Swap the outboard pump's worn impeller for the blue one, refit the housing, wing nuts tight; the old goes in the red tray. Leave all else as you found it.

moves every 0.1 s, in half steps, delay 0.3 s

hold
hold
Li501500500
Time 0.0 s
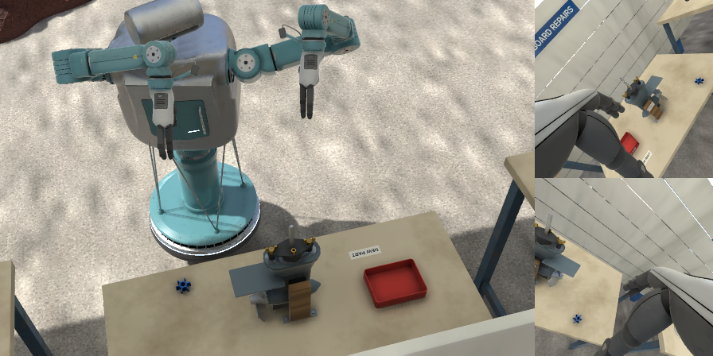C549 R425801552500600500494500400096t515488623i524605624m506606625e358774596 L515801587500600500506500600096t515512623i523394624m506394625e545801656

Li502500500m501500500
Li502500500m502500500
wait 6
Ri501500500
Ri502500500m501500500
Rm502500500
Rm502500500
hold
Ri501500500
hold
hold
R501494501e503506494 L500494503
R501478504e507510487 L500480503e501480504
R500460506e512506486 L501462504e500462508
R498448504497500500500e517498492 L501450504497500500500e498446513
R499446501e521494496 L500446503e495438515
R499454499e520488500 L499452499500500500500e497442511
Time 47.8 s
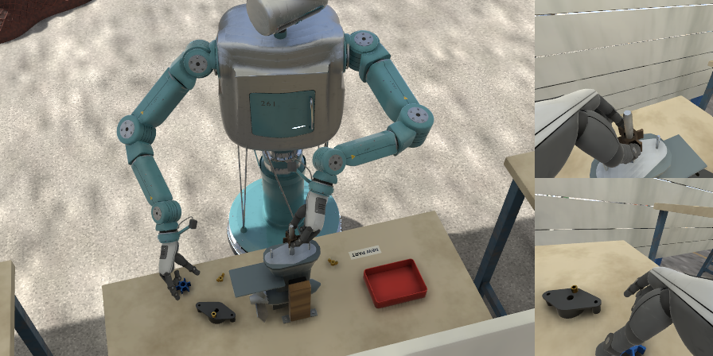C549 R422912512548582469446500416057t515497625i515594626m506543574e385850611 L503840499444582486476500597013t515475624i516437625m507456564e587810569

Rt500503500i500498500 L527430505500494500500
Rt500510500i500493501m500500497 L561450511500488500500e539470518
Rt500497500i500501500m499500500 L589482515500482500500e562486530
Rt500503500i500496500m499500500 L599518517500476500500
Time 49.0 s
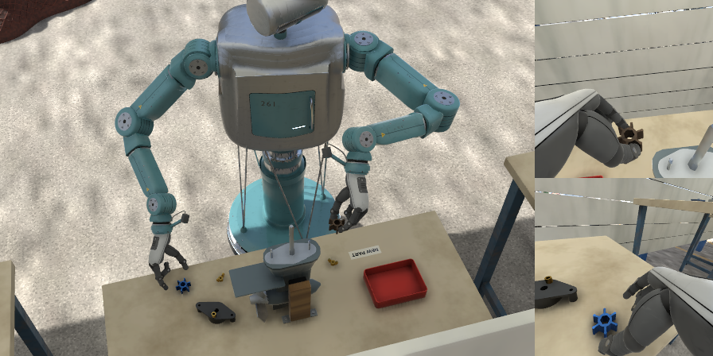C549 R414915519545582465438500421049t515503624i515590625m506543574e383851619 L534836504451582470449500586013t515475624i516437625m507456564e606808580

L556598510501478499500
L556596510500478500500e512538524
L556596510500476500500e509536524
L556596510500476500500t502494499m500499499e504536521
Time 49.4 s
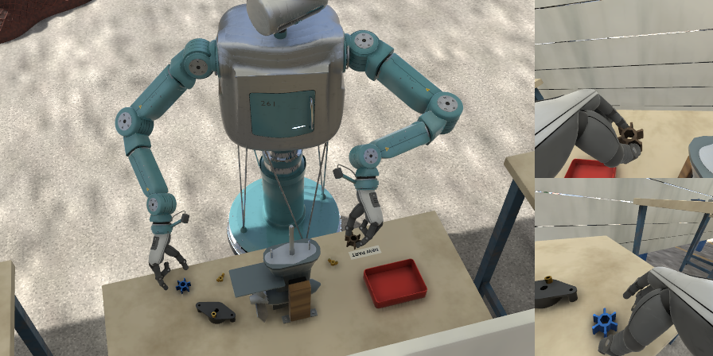C549 R414915519545582465438500421049t515503625i515590625m506543574e383851619 L546856506456582463435500576013t515475624i516437625m507456564e611817586

L556596510500476500500e501538521
L556598513500478500500e498538518
L555596511500478500500e494538517
L556596510500478500500e490538515
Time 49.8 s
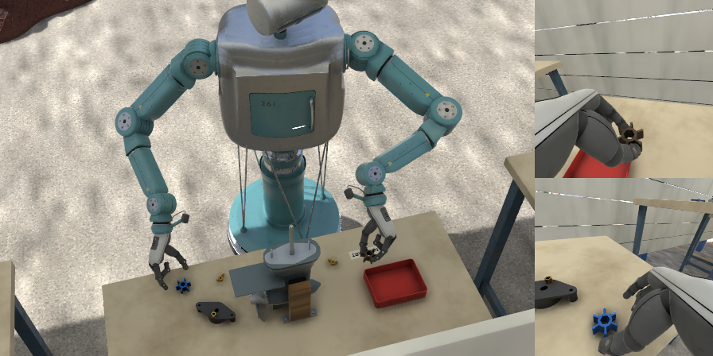C549 R414915519545582465438500422049t515503625i515590625m506543574e383851619 L558876508463582456424500565013t515475624i516438625m507456564e612825591

L549586508500480500500e487536510
L541570508500484500500t500492499i501508498e487530507
L527544505500488500500t500493499i501506499e491518503
L511518503e496508501
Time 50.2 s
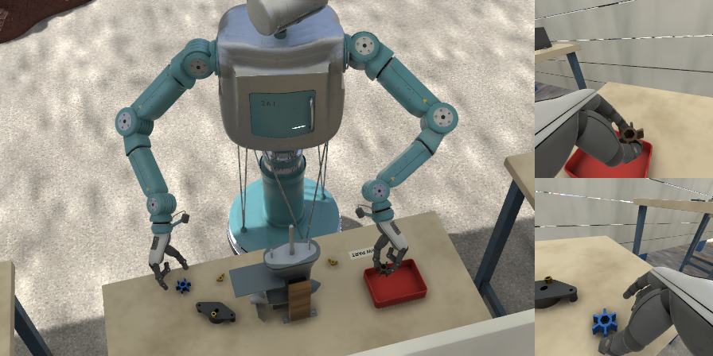C549 R414915519545582465438500422049t515503625i515590625m506543574e383851619 L570897510470582451414500552014t516475624i516438625m507455564e611833594

Lt500494499i501507498
hold
hold
hold
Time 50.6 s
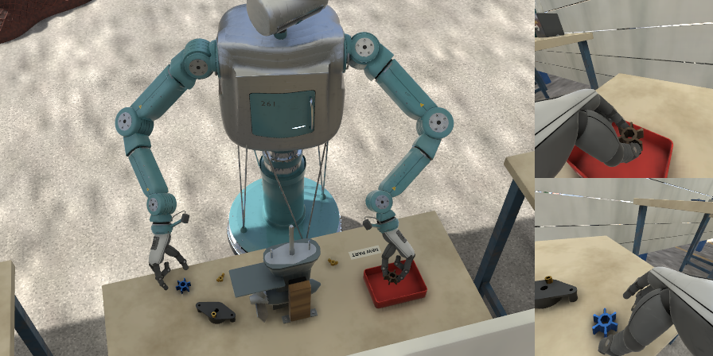C549 R415915519545582465438500421049t515503625i515590625m506543574e383851619 L577907511474582448410499544013t516474624i516437626m507455563e610837595

R507514496t500502500i500497500 L507512499
R514524492t500504500i500495500 L511528500
R519530491i500495500e523520486 L510542502
R516528490t500504500i500495500e522518488 L504546502
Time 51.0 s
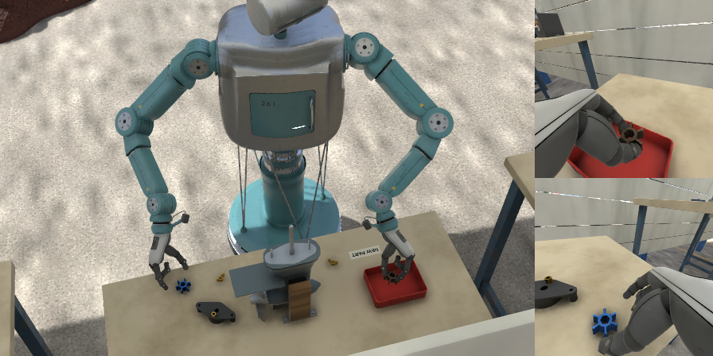C549 R414915519545582465438500421049t515503625i515590625m506543574e383851619 L576907511474582448410499544013t516475624i516437625m507455563e610837595

R513524490t500504500i500495500e520516489 L501546501
R512518492i500495500e517512492 L500542500
Rt500503500i500495500e510506496 L500534500
Rt500503500i500495500 L499522501
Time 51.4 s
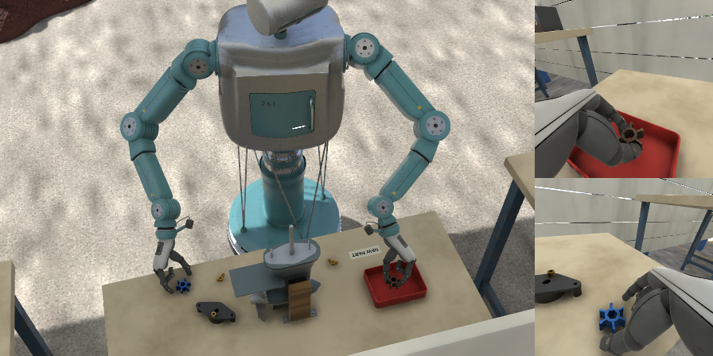C549 R417921518545582465438500421043t515507625i515585625m506543574e387854617 L578914511474582449410499544013t516475624i516437625m507455563e608841596

R500500500t500504500i500495500 L500510500
Rt500504500i500495500 L500504500
Rt500504500i500495500
Rt500504500i500495500
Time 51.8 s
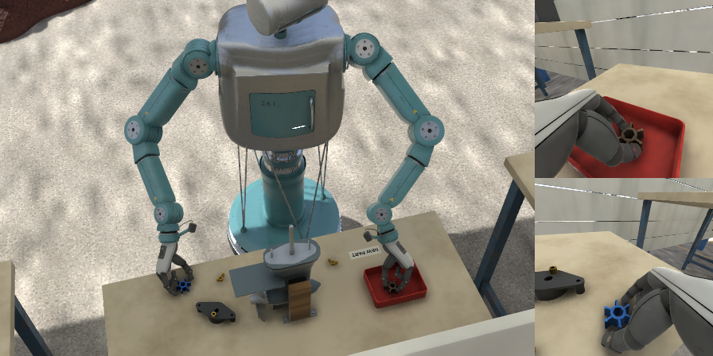C549 R419923517545582465438500421036t515510625i515579625m506543574e389856616 L578922511474582448410500544013t516475624i516437625m507455563e604844595

Rt500504500i500495500
Rt500505500i500495500
Rt500505500i500495500
Rt500505500i500495500
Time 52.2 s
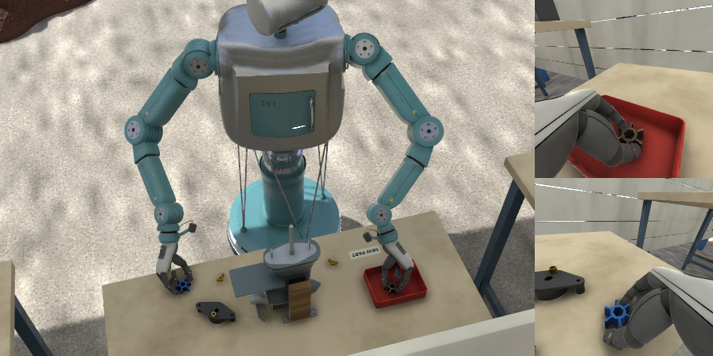C549 R419923517545582465438500421028t515515625i515573625m506543574e389856616 L578922511474582448410499544013t516475624i516437625m507455563e604844595

Rt500505500i500495500
Rt500505500i500495500
Rt500505500i500495500
Rt500501500i500499500
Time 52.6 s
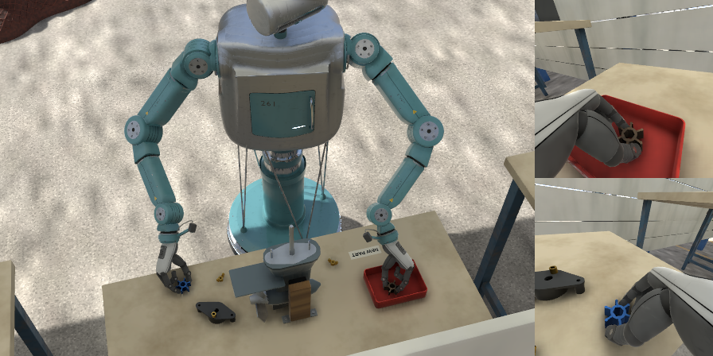C549 R419923517545582465438500421020t515521625i516567626m506543574e389856616 L578922511474582448410499544013t516475624i516437625m507455563e604844595

Rt500505499i500494498m500500499
Rt500511497i501489496m500500497
Rt501515496i502486495
Rt501511497i502489497m500500497
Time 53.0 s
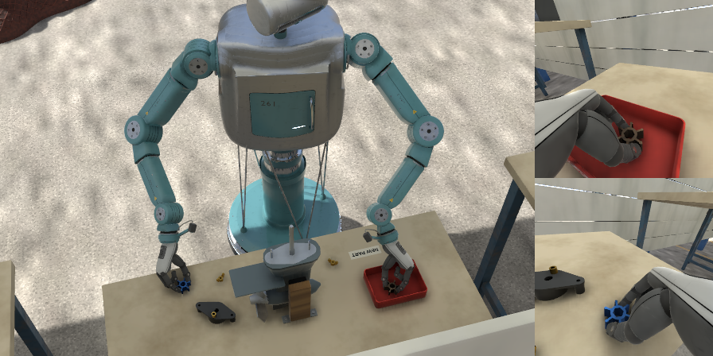C549 R419923517545582465438500421015t515524625i515564626m506543574e389856616 L578922511474582448410500544013t516475624i516437625m507455563e604844595

Rt501506499i501494499m500500497
Rm500500497
Rm500500497
Rm500500497
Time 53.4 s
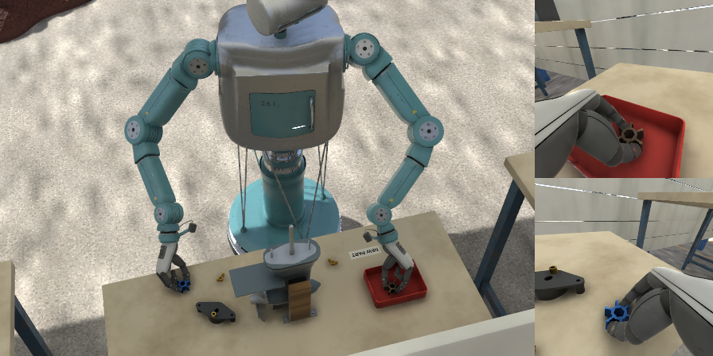C549 R419923517545582465438500421012t515526624i516562625m506544572e389856616 L578922511474582448410500544013t516475624i516437625m507455563e604844595

hold
R500492500m500500497 Lt500497499i500503499
R500476500 Lt501500500i500501500
R501458499 Lt500501500i500499500
R507444499500498500500m500501498 Lt500502500i500498500
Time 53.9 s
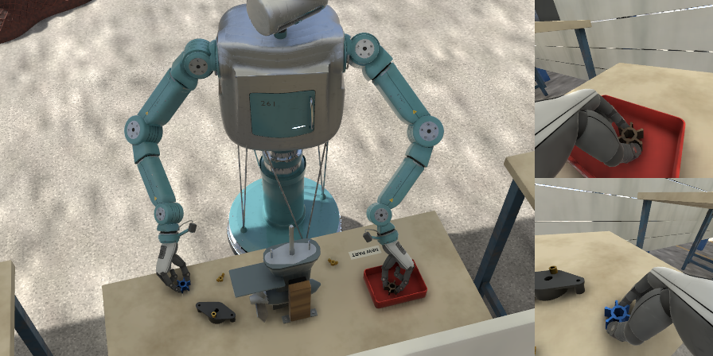C549 R419923517545582465438500422013t515525624i516562626m506544567e389856616 L578922511474582448410500544013t516475624i516437625m507455563e604844595

R518432496500494500500e470466492 Lt500502500i500498500
R536420491500486500500e471462481 Lt500503500i500497500
R551410487499480499500e477460473 L500490500t500509500i500490500m500501504
R558406486500478500500 L500472500i500489500m500501507
